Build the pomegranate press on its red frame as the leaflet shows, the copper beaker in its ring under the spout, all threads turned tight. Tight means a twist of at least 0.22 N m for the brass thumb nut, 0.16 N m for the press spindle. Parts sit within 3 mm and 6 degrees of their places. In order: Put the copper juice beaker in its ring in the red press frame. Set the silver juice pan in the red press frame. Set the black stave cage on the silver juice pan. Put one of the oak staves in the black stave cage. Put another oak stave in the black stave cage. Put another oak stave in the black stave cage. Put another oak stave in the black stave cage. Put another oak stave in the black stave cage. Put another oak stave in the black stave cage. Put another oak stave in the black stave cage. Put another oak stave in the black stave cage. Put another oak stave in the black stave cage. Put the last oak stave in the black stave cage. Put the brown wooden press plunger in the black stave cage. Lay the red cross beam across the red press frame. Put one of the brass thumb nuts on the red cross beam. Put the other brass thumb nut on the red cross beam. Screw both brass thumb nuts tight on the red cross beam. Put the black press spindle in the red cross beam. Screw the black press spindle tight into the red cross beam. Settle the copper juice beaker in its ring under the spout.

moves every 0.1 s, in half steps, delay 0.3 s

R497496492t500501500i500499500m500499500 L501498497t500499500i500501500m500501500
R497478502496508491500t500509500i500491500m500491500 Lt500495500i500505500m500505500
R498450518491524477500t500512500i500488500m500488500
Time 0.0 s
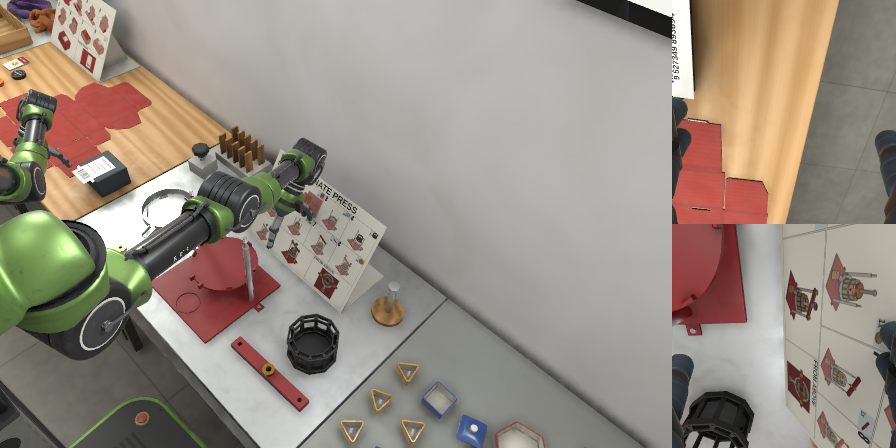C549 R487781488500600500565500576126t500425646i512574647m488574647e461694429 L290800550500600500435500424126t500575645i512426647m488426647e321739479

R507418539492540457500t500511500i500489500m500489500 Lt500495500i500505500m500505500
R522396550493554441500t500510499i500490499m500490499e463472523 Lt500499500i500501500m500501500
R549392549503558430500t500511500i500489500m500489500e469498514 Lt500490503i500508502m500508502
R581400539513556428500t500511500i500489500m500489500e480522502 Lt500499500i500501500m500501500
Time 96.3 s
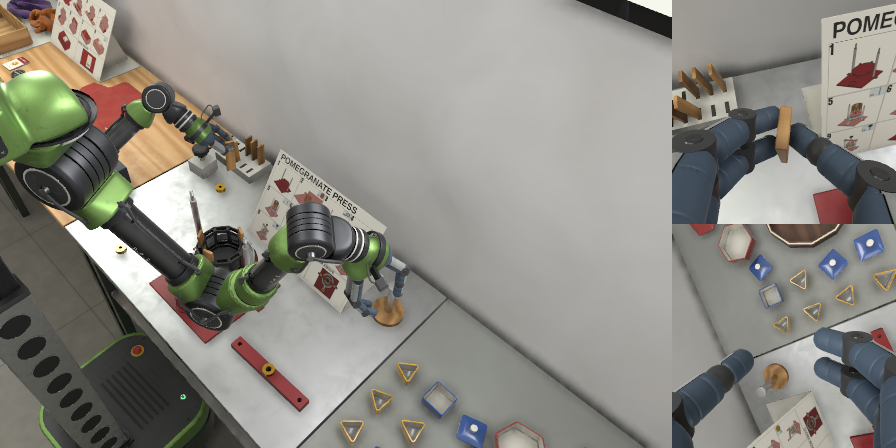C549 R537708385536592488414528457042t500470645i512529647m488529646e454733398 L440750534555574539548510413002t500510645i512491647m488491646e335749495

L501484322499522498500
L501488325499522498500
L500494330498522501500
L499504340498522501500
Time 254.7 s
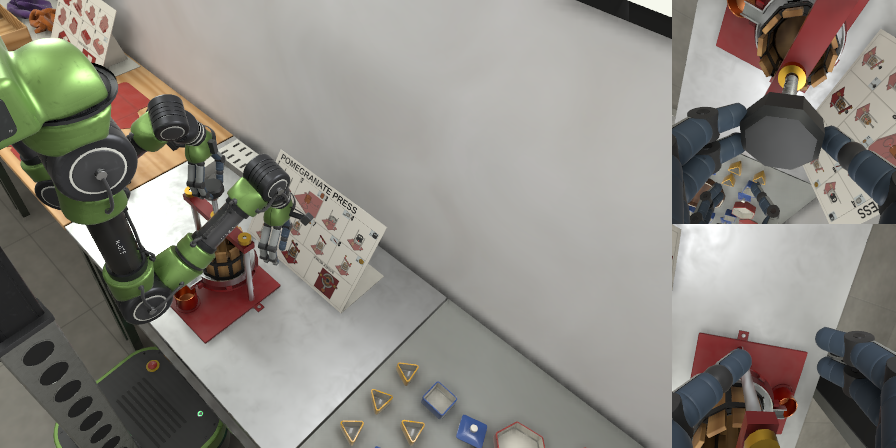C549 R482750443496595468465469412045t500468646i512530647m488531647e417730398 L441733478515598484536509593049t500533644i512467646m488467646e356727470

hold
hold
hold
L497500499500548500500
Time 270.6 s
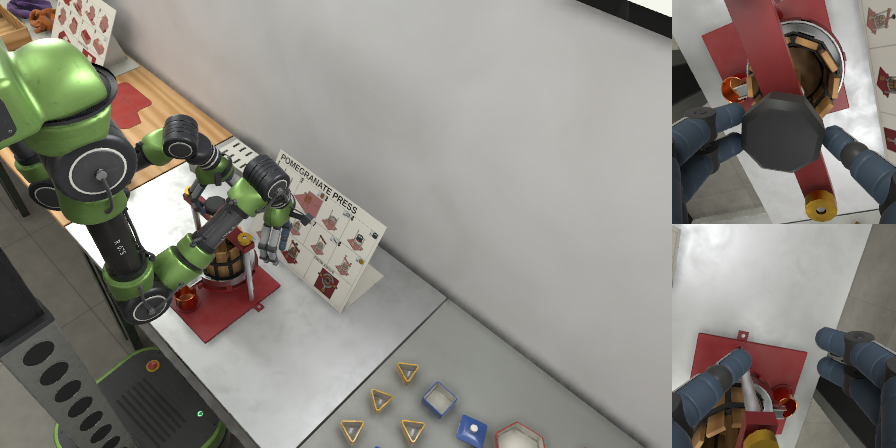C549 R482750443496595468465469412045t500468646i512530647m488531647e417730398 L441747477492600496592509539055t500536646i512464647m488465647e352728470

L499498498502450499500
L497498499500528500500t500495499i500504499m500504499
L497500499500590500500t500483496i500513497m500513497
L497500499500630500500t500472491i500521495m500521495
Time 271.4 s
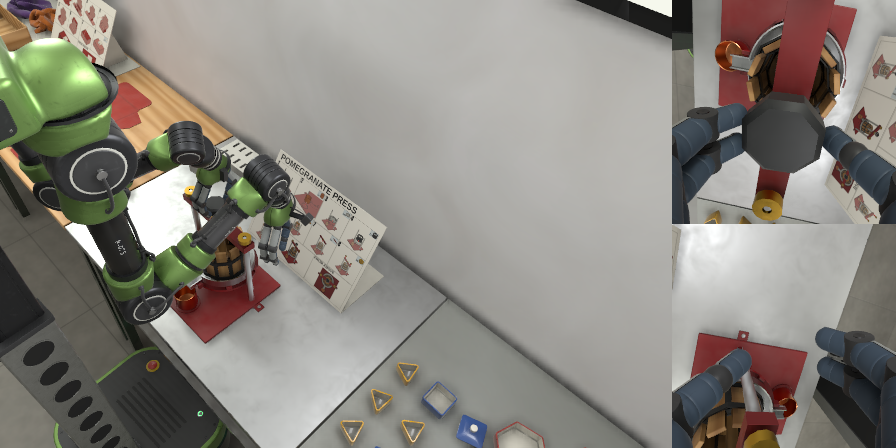C549 R482750443496595468465469412045t500468646i512530647m488531647e417730398 L441748478493600493570510571050t500534645i512466646m488467646e354727470

L494498502500414500500t500505500i500496500m500496500
L496500501500372500500t500504500m500496500
L498500501502364499500t500499500i500505499m500504499
L498498501502398499500t500491499i500507499m500507499
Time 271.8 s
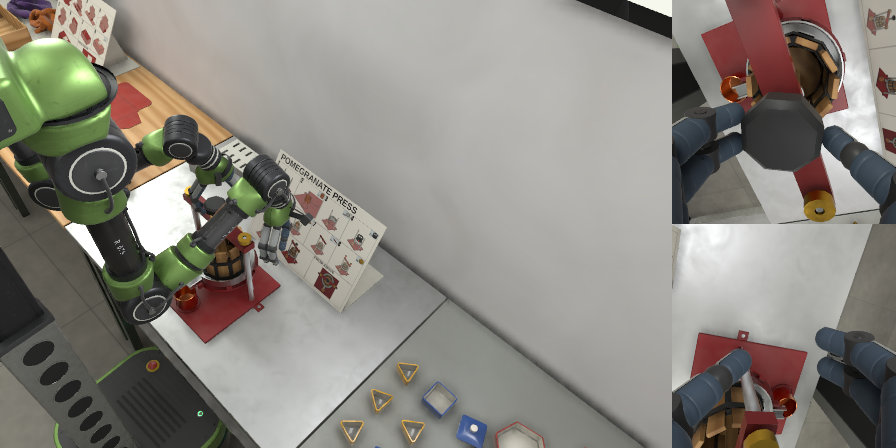C549 R482750443496595468465469412045t500468646i512530647m488531647e417730398 L441747478492600497591509540055t500536645i512464647m488465647e352728470

L498498501502452499500t500479496i500516497m500516497
L499498498500528500500t500496500i500499500m500500501
L499498498500590500500t500490499i500509499m500509499
L499498498500630500500t500479494i500518496m500518496
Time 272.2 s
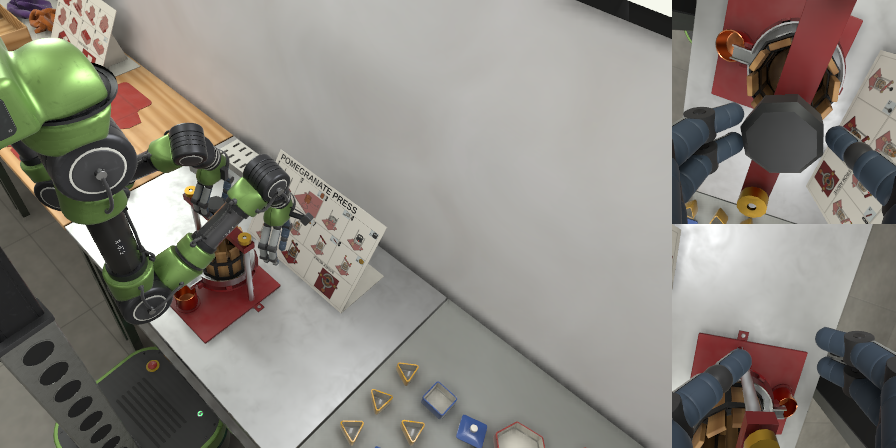C549 R482750443496595468465469412045t500468646i512530647m488531647e417730398 L441748478496600492544509589054t500537645i512465646m488465646e357727469

L498498497499638498500t500480494i500518496m500517496
L499498498501602497500t500493499i500505499m500505499
L499498498501554497500t500501500i500497500m500498500
L499498498499500498500t500503500i500496500m500496500
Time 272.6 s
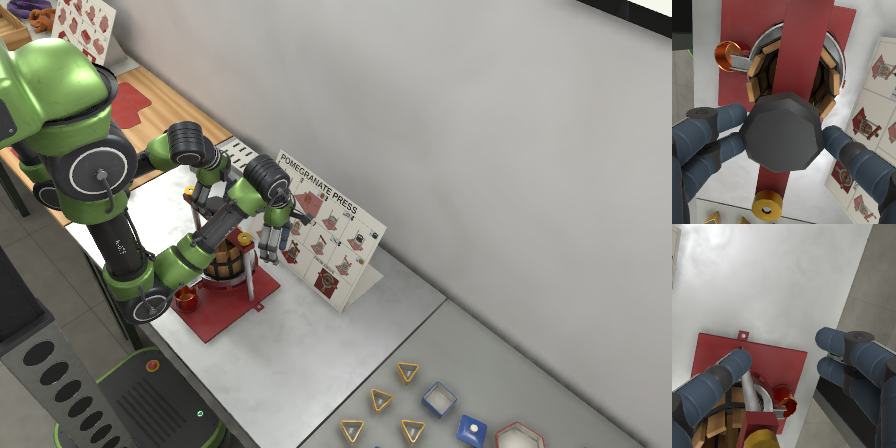C549 R482750443496595468465469412045t500468646i512530647m488531647e417730398 L441748478493600494570510571050t500534645i512467646m488467647e354727469

L497500499499462498500t500504500i500496500m500496500
L497500499500438500500t500504500i500496500m500496500
L496500501500432500500t500496501i500504500m500504500
L498498501500450500500
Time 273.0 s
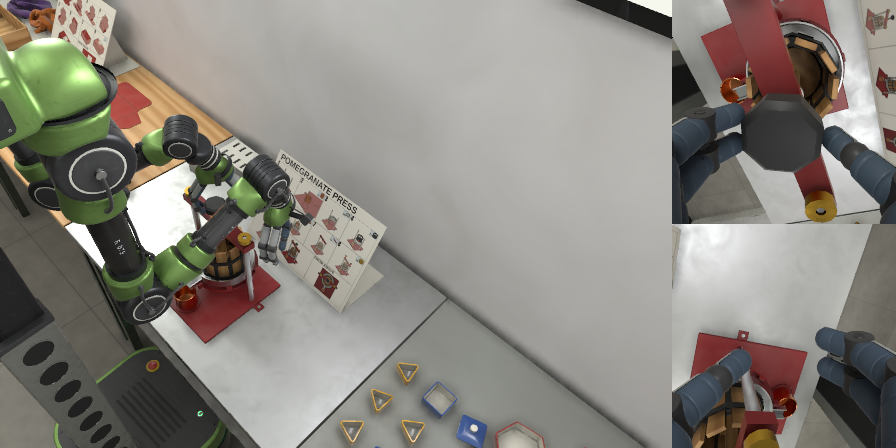C549 R482750443496595468465469412045t500468646i512530647m488531647e417730398 L441748478492600497593509537054t500536645i512464646m488465647e352728470

L498498501500472500500i500505500m500505500
L497498499500488500500t500501500i500501500m500501500
Lt500489497i500509498m500509498
Lt500476493i500519496m500519496
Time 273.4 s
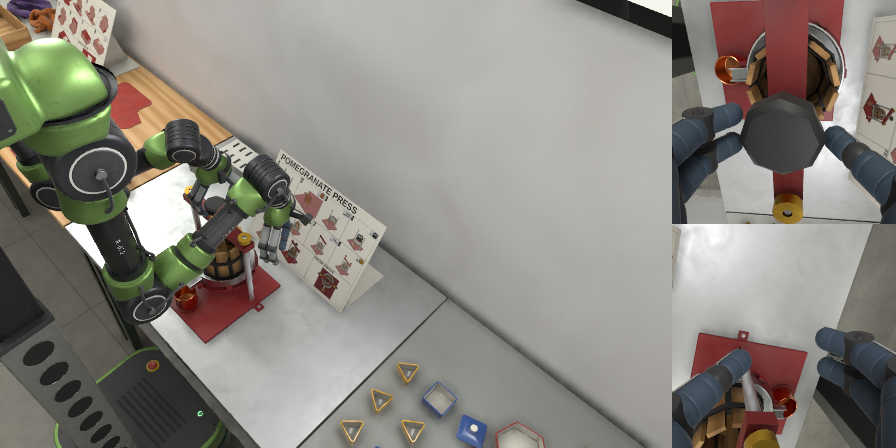C549 R482750443496595468465469412045t500468646i512530647m488531647e417730398 L441748478493600494575509566054t500536646i512465646m488465647e353728470

Lt500466487i500525493m500526493
Lt500468488
Lt500468488i500526493m500526493
hold
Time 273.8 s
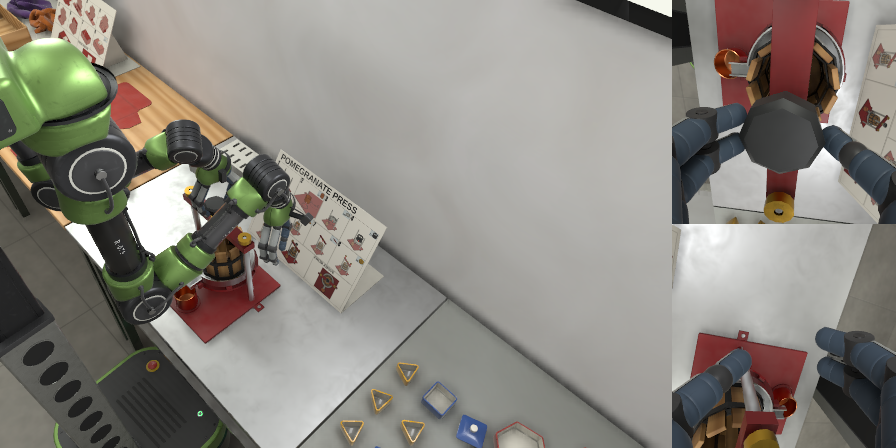C549 R482750443496595468465469412045t500468646i512530647m488531647e417730398 L441748478494600494571509570050t500534645i512466646m488466646e354728470

Lt500469489
hold
L497498499500504500500
L497498499500524500500
L498498497500548500500
L498496497502568499500
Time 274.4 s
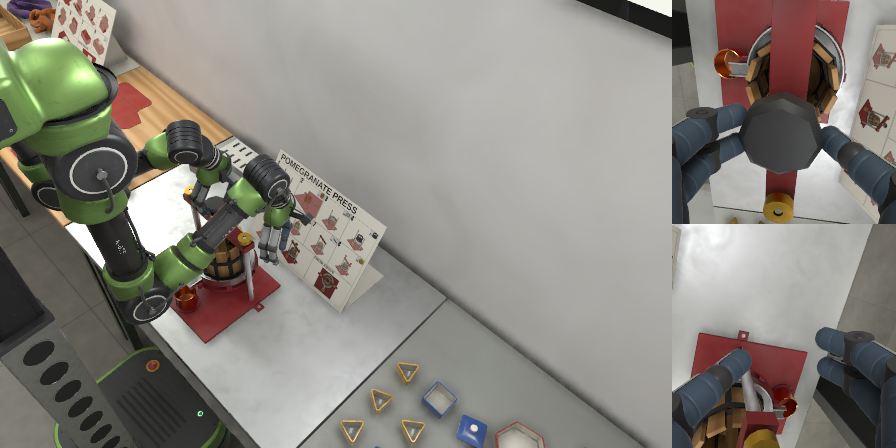C549 R482750443496595468465469412045t500468646i512530647m488531647e417730398 L441748478494600494571509570049t500533644i512466646m488467646e354728470

L498496497501572497500
L496498501501556497500
hold
hold
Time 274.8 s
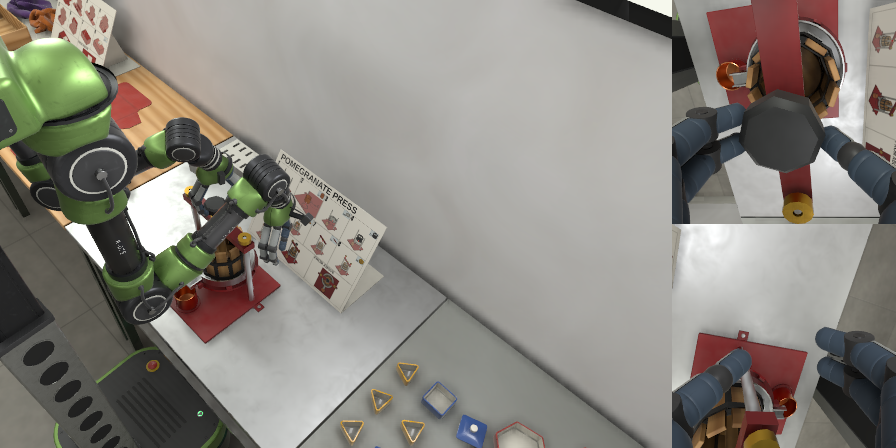C549 R482750443496595468465469412045t500468646i512530647m488531647e417730398 L441748477492600496586509551049t500533644i512466646m488467646e353728470

hold
hold
Lt500476493i500521495m500519495
L495498503498508501500t500492498i500507499m500507499
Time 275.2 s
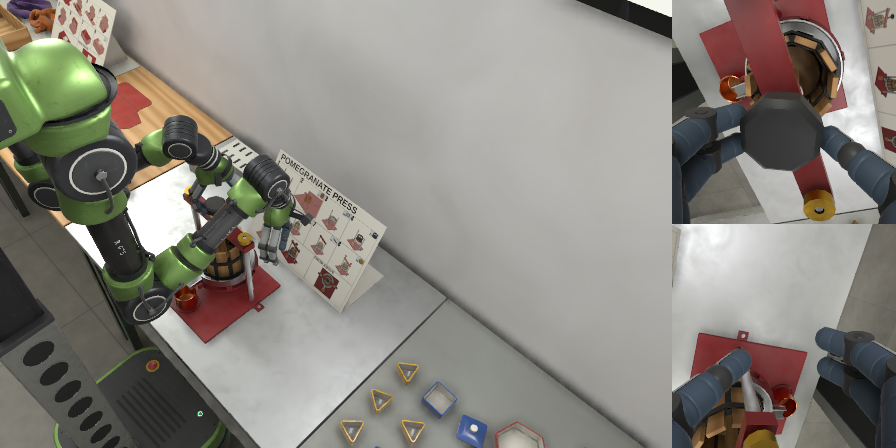C549 R482750443496595468465469412045t500468646i512530647m488531647e417730398 L441748477493600497593508537049t500533644i512466646m488467646e351728470

Lt500501500i500499500m500499500
Lt500502500i500498500m500498500
L495496503500502500500t500503500i500497500m500497500
L496490501t500503500i500496500m500496500
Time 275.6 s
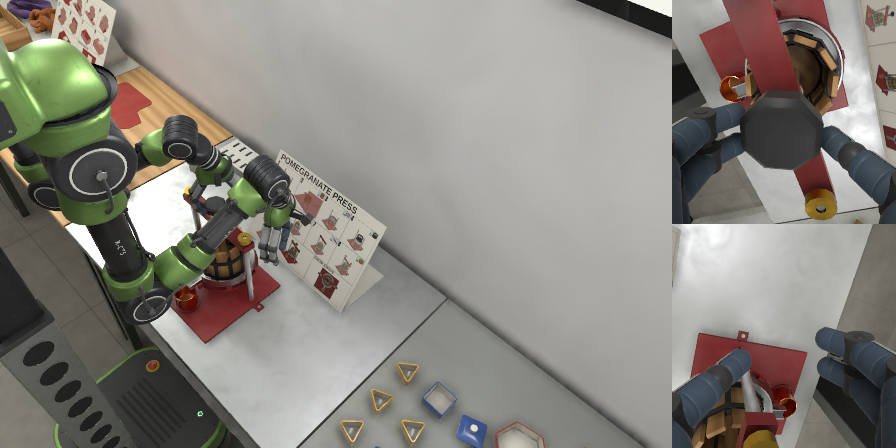C549 R482750443496595468465469412045t500468646i512530647m488531647e417730398 L441748477492600497593508535050t500533644i512465646m488467646e351728470

L497472499t500503500i500497500
L496450501i500499500
L481428515500492500500t500502500
L465420534500484500500t500502501
